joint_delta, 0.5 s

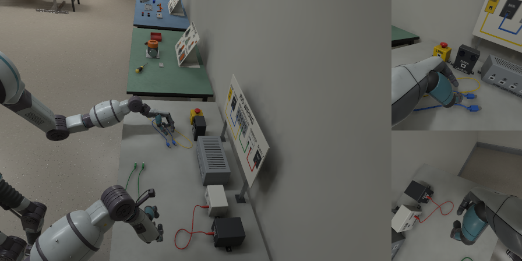R joints 69 35 -46 102 46 -86 125, 792 -97 969, 22 70 -67, 42 -69 -58, 8, tips 24 38 133, 26 79 136, 9 54 92. L joints 27 22 26 95 38 -55 38, 731 552 848, 54 -49 -68, -67 -74 0, 10, tips 22 -36 153, 23 -80 155, 9 -54 93. Torso joints 493. Base. Camera 858 -610 1885, 2 76 -65, 99 9 14

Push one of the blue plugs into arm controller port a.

R500500500499500501499499t500500500i501500500m500500500 L513481482498467508512501t500500500i500500499m500500501 B500500500
